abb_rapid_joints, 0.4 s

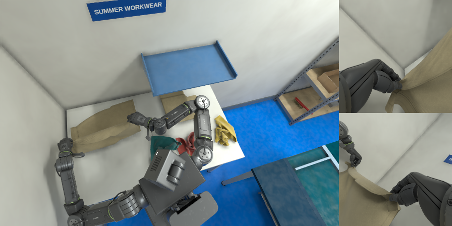R joints 92 39 -80 137 26 -66 77, 461 25 269, 53 36 -77, 63 44 64, 0, tips 14 35 105, 18 47 107, 5 47 106, -11 39 102, -23 39 92. L joints 20 57 2 112 52 -62 14, 561 381 167, 40 -4 -91, -91 8 -41, 0, tips 13 -33 105, 18 -45 106, 4 -44 106, -11 -39 103, -24 -40 92. Torso joints 633. Base. Camera -6 106 1214, 37 -29 -88, -53 -85 6
T_ROB_R: MoveAbsJ [91.9,39.5,-80.2,137.2,26.2,-66.1,76.7], vmax, fine, tool0;
T_ROB_R: g_MoveTo 0.0;
T_ROB_R: Set_thumb [13.7,35.1,105.0];
T_ROB_R: Set_index [18.0,46.8,106.6];
T_ROB_R: Set_middle [4.6,47.3,106.3];
T_ROB_R: Set_ring [-10.5,38.6,101.8];
T_ROB_R: Set_little [-23.2,39.5,91.9];
T_ROB_L: MoveAbsJ [19.6,57.5,1.9,111.6,51.8,-62.0,14.3], vmax, fine, tool0;
T_ROB_L: g_MoveTo 0.0;
T_ROB_L: Set_thumb [13.3,-32.9,105.2];
T_ROB_L: Set_index [18.2,-45.3,106.2];
T_ROB_L: Set_middle [3.8,-43.9,105.9];
T_ROB_L: Set_ring [-10.8,-39.3,103.0];
T_ROB_L: Set_little [-23.5,-40.0,91.7];
Set_torso [632.9];
Set_base [0.0,0.0,0.0];

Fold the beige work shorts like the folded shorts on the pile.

T_ROB_R: MoveAbsJ [91.9,39.6,-80.2,137.2,26.3,-66.0,76.7], vmax, fine, tool0;
T_ROB_R: Set_thumb [20.9,80.3,70.9];
T_ROB_R: Set_index [15.1,17.4,90.1];
T_ROB_R: Set_middle [4.1,31.6,97.4];
T_ROB_R: Set_ring [-10.5,39.1,102.6];
T_ROB_L: Set_thumb [20.3,-78.6,71.8];
T_ROB_L: Set_index [14.7,-17.3,90.2];
T_ROB_L: Set_middle [4.3,-28.9,96.9];
T_ROB_L: Set_ring [-10.5,-38.0,102.4];
T_ROB_L: Set_little [-23.5,-39.9,91.7];
Set_base [-0.1,0.0,0.0];
